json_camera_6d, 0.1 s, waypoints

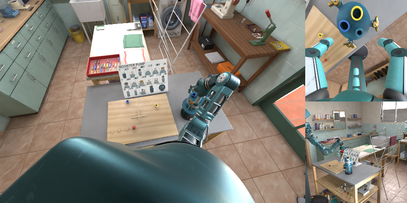R 267 -9 695, 0 53 85, 47 75 -47, 122, tips 0 -71 153, 59 34 153, -59 34 153. Base. Head 34 57. Camera 899, 0 -54 -84
{"arm": {"position": [0.267, -0.009, 0.695], "rotation": [0.884, -0.397, 0.247, 0.468, 0.747, -0.472], "gripper": 0.122, "thumb": [0.000, -0.071, 0.153], "index": [0.059, 0.034, 0.153], "middle": [-0.059, 0.034, 0.153]}, "base": [0.000, 0.000, 0.000], "head": [0.600, 0.999]}

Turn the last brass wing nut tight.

{"arm": {"position": [0.253, 0.025, 0.682], "rotation": [0.962, -0.231, 0.143, 0.272, 0.810, -0.519], "gripper": 0.130, "thumb": [0.000, -0.073, 0.153], "index": [0.063, 0.036, 0.153], "middle": [-0.064, 0.037, 0.152]}, "base": [0.000, 0.000, 0.000], "head": [0.595, 0.999]}
